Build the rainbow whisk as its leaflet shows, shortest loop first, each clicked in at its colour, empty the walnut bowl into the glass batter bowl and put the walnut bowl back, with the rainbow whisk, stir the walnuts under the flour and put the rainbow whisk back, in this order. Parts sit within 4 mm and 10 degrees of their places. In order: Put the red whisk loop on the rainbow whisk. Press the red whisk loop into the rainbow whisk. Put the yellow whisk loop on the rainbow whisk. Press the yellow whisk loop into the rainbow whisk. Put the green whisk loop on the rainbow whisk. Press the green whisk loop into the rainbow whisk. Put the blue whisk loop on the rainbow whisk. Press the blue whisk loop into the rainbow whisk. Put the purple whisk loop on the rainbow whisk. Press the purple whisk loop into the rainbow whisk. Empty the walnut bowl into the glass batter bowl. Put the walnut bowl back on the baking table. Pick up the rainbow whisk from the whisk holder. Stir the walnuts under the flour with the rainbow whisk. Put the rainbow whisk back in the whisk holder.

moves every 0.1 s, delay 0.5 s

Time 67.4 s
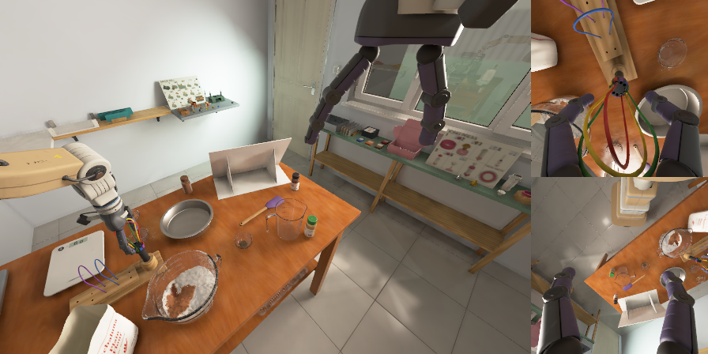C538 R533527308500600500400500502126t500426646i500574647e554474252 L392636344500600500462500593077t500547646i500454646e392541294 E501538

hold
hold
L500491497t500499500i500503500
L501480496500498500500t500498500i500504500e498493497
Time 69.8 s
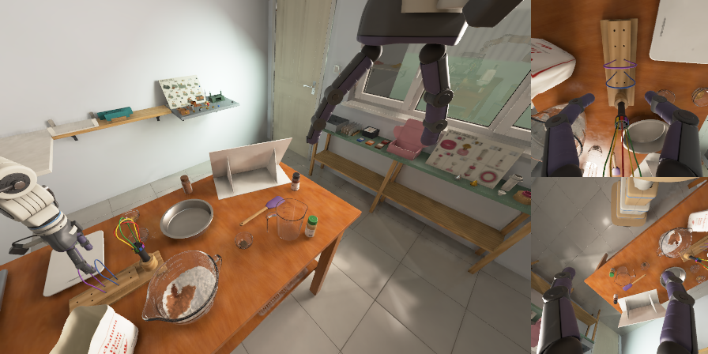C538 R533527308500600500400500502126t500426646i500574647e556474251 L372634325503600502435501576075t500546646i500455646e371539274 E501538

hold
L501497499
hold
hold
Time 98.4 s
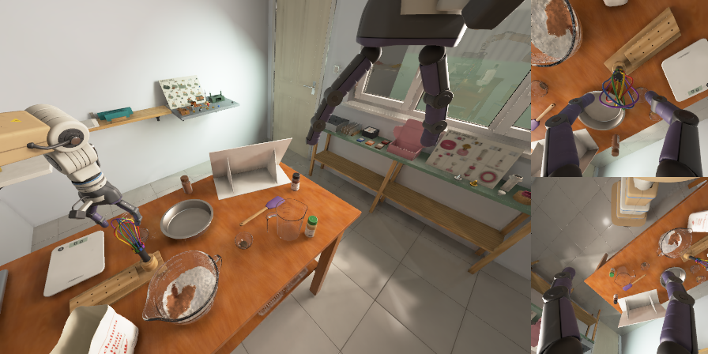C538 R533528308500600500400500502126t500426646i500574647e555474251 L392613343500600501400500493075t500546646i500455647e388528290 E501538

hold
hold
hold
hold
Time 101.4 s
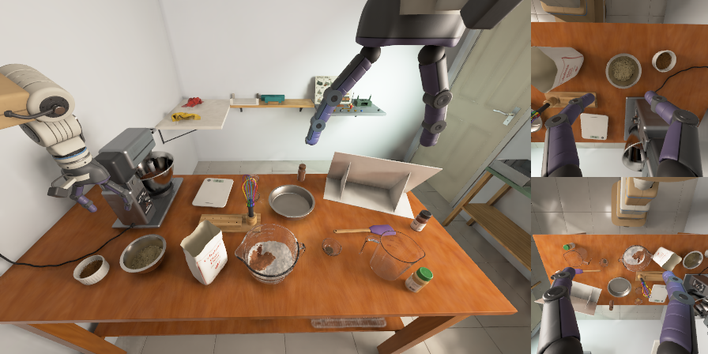C538 R533528308500600500400500502126t500426646i500574647e556474250 L393599342500600501400500493075t500546646i500455647e392519291 E501538

hold
hold
hold
hold
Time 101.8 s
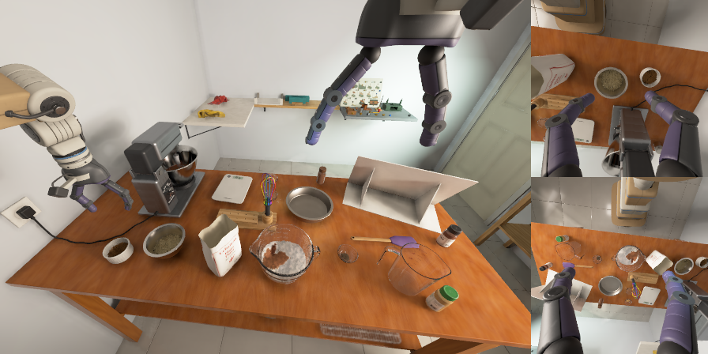C538 R533528308500600500400500502126t500426646i500574647e555474251 L392598343500600501400500493075t500546646i500455647e391519289 E501538

L503507500504504498500t500490500i500511500
L506517503508510497500t500489500i500512500
L508530506512516495500t500490500i500510500
L510537508516520493500t500498500i500504500
L511541508520523492500t500498500i500502500
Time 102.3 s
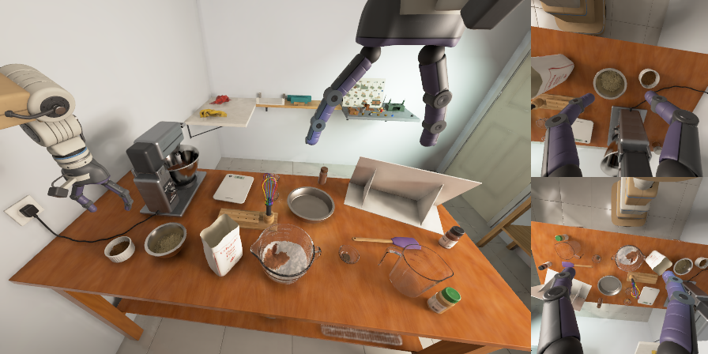C538 R533528308500600500400500502126t500426646i500574647e555474251 L392599342500600501400500493075t500546646i500455647e391519288 E501538

L512539506522524493500t500497499i500504499
L512536504523524495500t500499500i500501500
L512533502524523497500t500499500
L512531498526523498500
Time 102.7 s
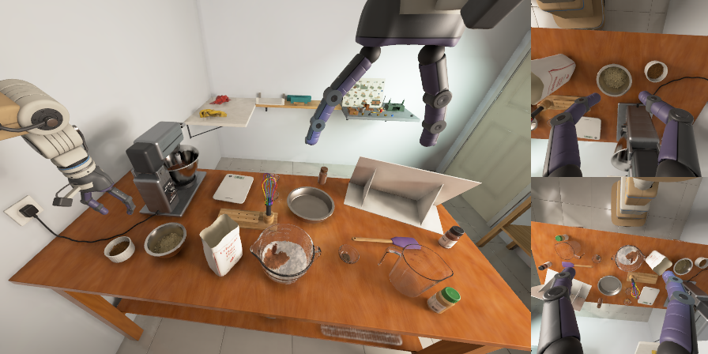C538 R533527308500600500400500502126t500426646i500574647e555474251 L394606345504599510400504506055t500536646i500465647e384523285 E501538

L511529496526523499500
L509526494527522500500
L509524493527521500500
L508523491527520501500
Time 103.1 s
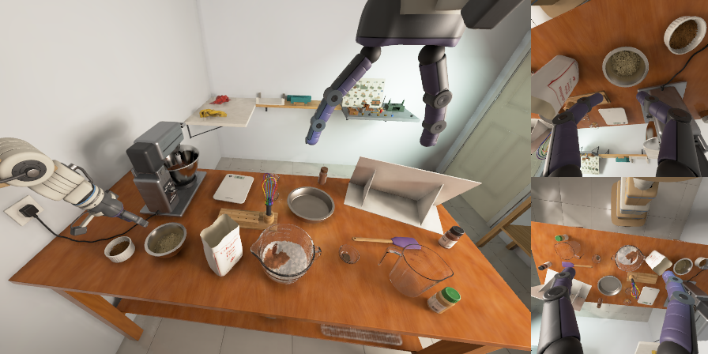C538 R533527308500600500400500502126t500426646i500574647e556474251 L399623349520592533409506540049t500533646i500468646e373535276 E501538

L508524490527519501500
L507527491523515501500
L506531492518511501500
L505528495511506501500
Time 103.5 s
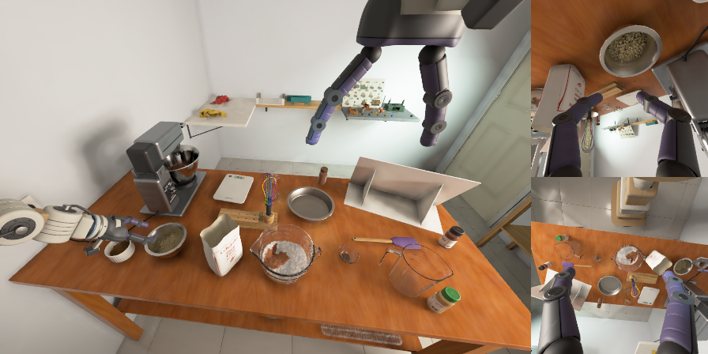C538 R533527308500600500400500502126t500426646i500574647e556474252 L404635349536577553426488566050t500533646i500467647e367547267 E501538

L503522496505503500500
L502511497
hold
hold
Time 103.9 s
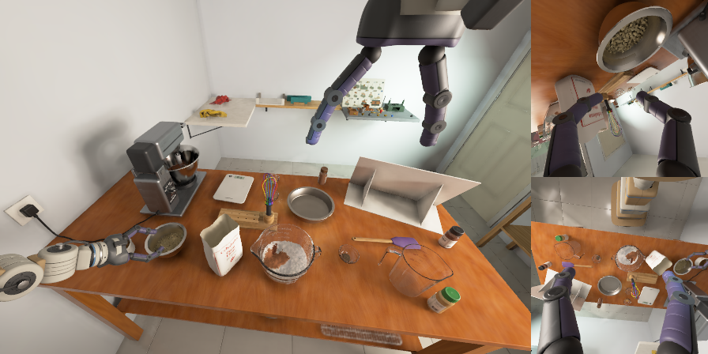C538 R533528308500600500400500502126t500426646i500574647e556474252 L407645346550557566445462575050t500533646i500467647e368560266 E501538

hold
hold
hold
L500498500
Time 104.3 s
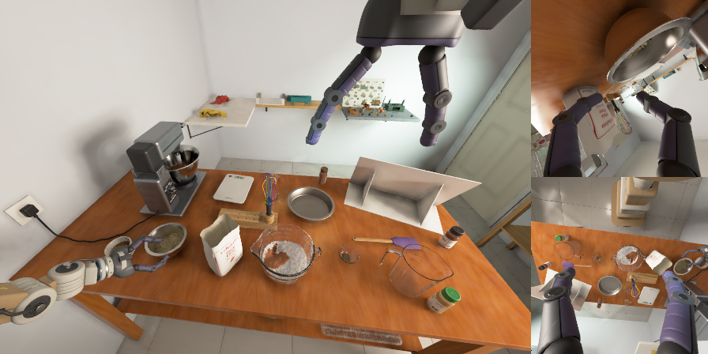C538 R533528308500600500400500502126t500426646i500574647e556474252 L408655345554550567450455574050t500533646i500467647e373571267 E501538

L500497501
hold
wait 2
L502507500
L504516503
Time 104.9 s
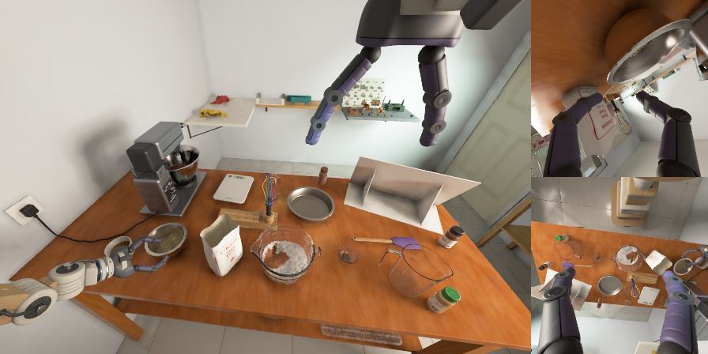C538 R533528308500600500400500502126t500426646i500574647e555474252 L408655345554550568450455574050t500533646i500467647e374571267 E501538

L506521505500500501500
L506524505
L505521505
L505518503
L503510501
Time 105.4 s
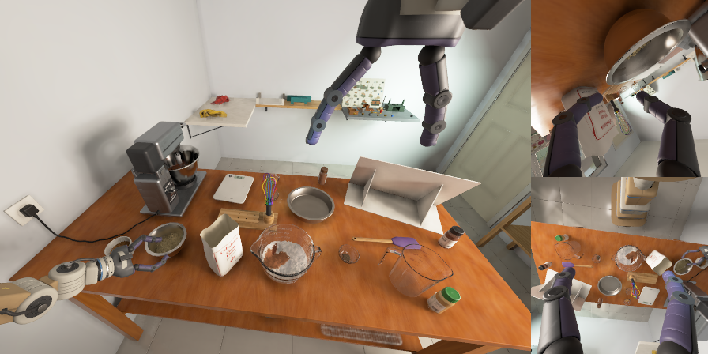C538 R533528308500600500400500502126t500426646i500574647e555474252 L408656346554550567450455574050t500533646i500467647e374573267 E501538

hold
hold
Lt500495500i500505500
hold
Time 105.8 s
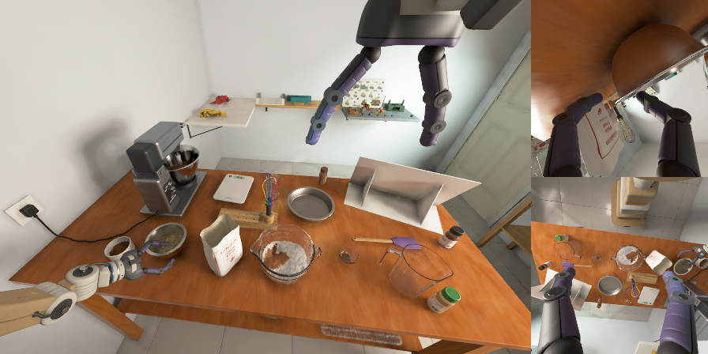C538 R533528308500600500400500502126t500426646i500574647e555474252 L410666348554551567451455574050t500533646i500467647e383584269 E501538

Lt500495500i500505500
Lt500495500i500505500
Lt500495500i500505500
Lt500495500i500505500
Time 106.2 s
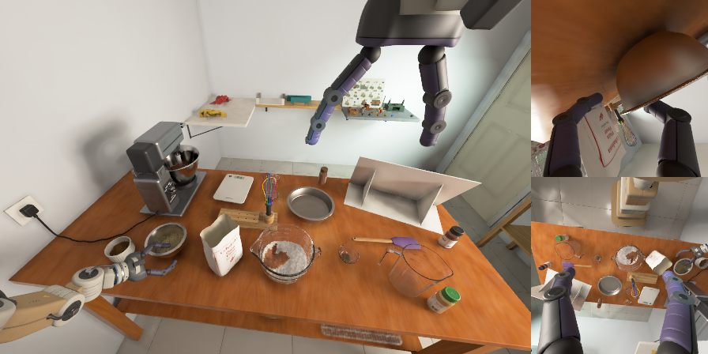C538 R533528308500600500400500502126t500426646i500574647e555474252 L410669349554551567450455574050t500533646i500467647e387588269 E501538

Lt500495500i500505500
Lt500495500i500505500
Lt500495500i500505500
Lt500495500i500505500
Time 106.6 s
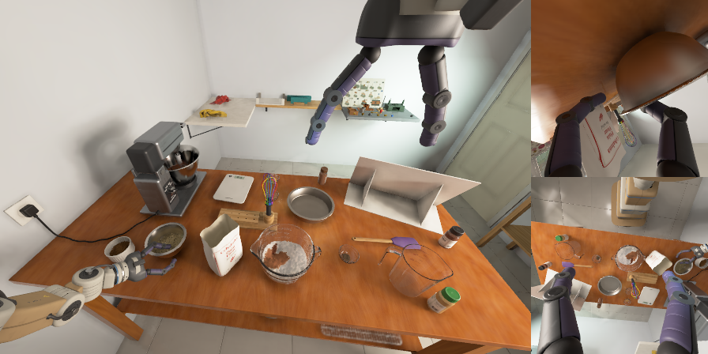C538 R533528308500600500400500502126t500426646i500574647e555474252 L410669349554551567450455574038t500527646i500473647e387588269 E501538

Lt500495500i500505500
Lt500495500i500505500
Lt500495500i500505500
Lt500495500i500505500
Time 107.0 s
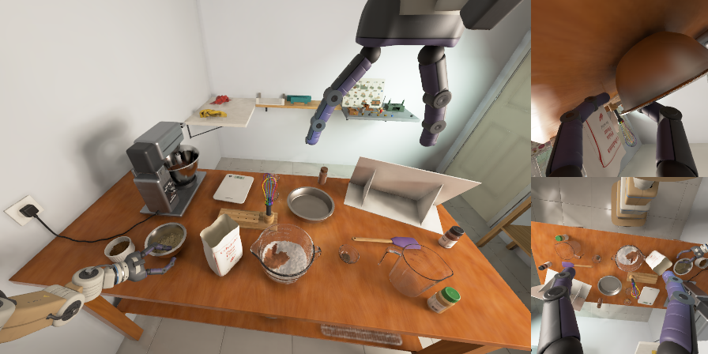C538 R533528308500600500400500502126t500426646i500574647e555474252 L410669349554551567450455574026t500521646i500479647e387587269 E501538

Lt500499500i500505500
Li500505500
Li500505500
Li500505500
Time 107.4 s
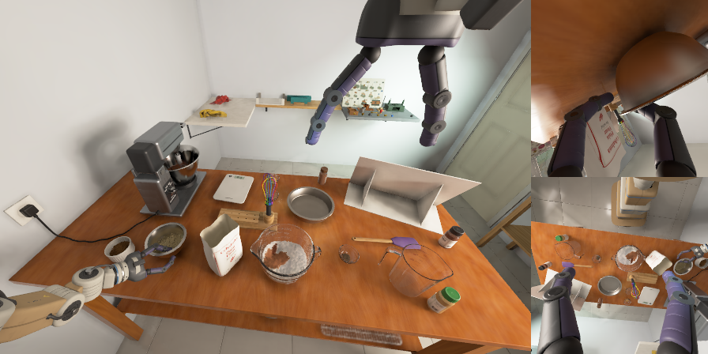C538 R533528308500600500400500502126t500426646i500574647e555474252 L410669349554551567450455574014t500514646i500484647e387587269 E501538

Lt500496498i500504498
Lt500486494i500517491
Lt500476487i500530479
Lt500471482i500538470
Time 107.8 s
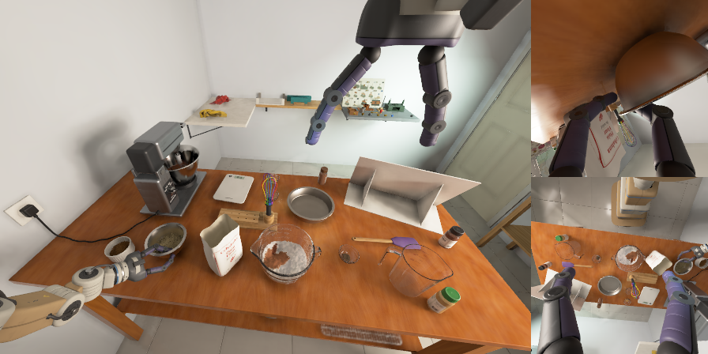C538 R533528308500600500400500502126t500426646i500574647e555474252 L410669349554551567450455574006t500512647i500490647e387587269 E501538

hold
hold
hold
hold
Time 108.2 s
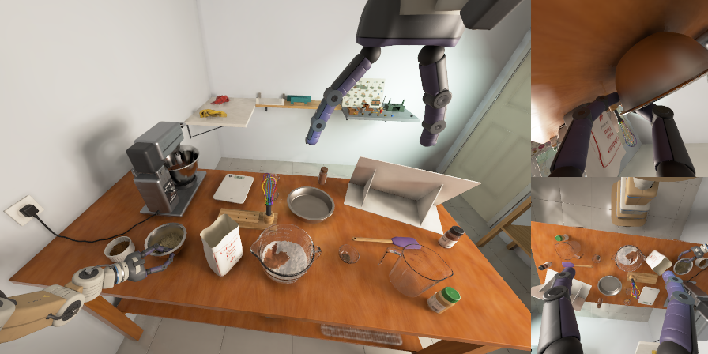C538 R533528308500600500400500502126t500426646i500574647e555474252 L410669349554551567450455574000t500510646i500494646e387587269 E501538

L502496499
hold
hold
hold
L501488498
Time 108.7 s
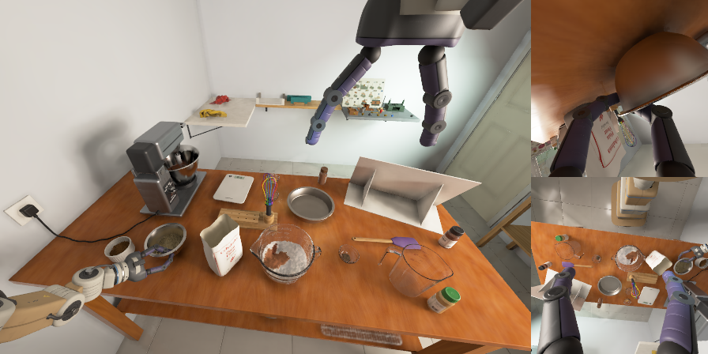C538 R533528308500600500400500502126t500426646i500574647e555474252 L410669349554551567450455574000t500508645i500495645e387588269 E501538

L501478499
L500467499
L501458499
L501452499501501500500
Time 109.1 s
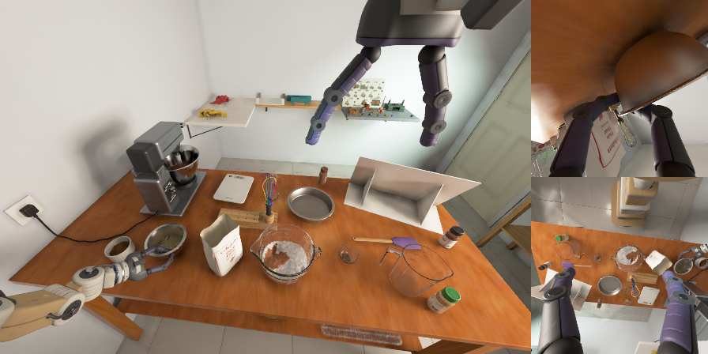C538 R533528308500600500400500502126t500426646i500574647e555474252 L410669349554551567450455574000t500508645i500495645e387587269 E501538

L501448501501503500500
L501447502501505500500
L501448503502507500500
L505447503502507500500
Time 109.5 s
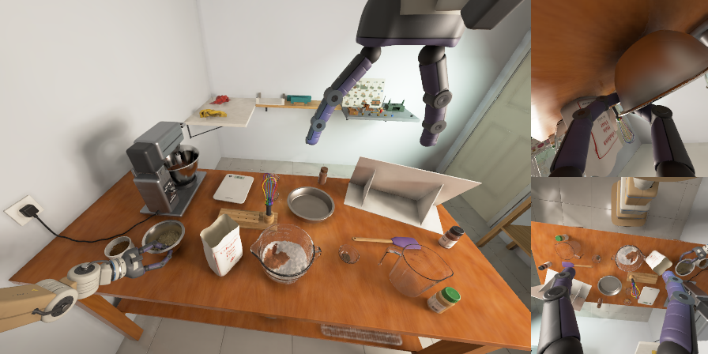C538 R533528308500600500400500502126t500426646i500574647e555474252 L410662349553551567450455574000t500508645i500495645e380578269 E501538

L510449501502507500500
L518452497502507500500
L525455493502508500500
L533462490502508500500
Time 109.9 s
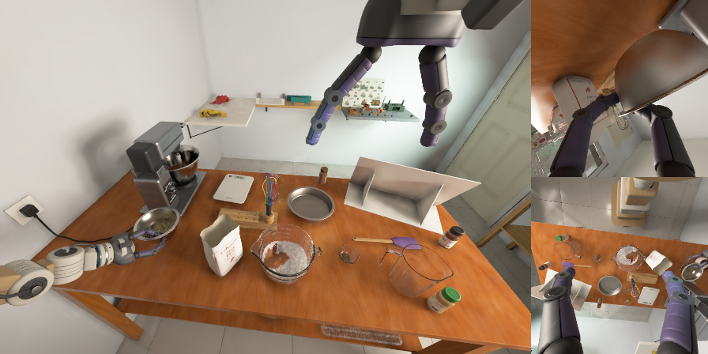C538 R533528308500600500400500502126t500426646i500574647e556474252 L410642350555551566452454575000t500508645i500495645e370561267 E501538

L539467488502507500500
L543476485502507500500
L545483483502506500500
L547490482501505500500e504497510
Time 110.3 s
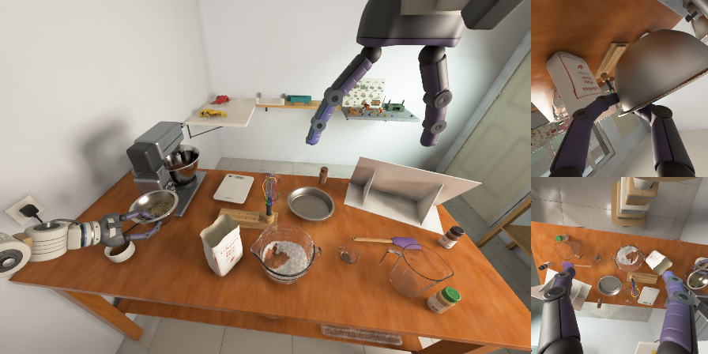C538 R533528308500600500400500502126t500426646i500574647e556474252 L414622350561549562459452578000t500508645i500495645e365550262 E501538

L547494481501504500500e507498515
L548497481501504500500
L547498481501504500500
L547499480502504500500
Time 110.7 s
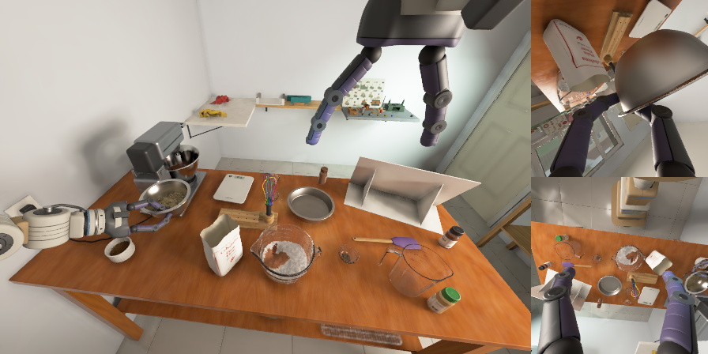C538 R533528308500600500400500502126t500426646i500574647e556474252 L429609346567548557467451580000t500508645i500495645e363546260 E501538

L547500480502504499500
L547502479501504499500
L546503480501504500500e522509527
L546504480501503500500e526511528
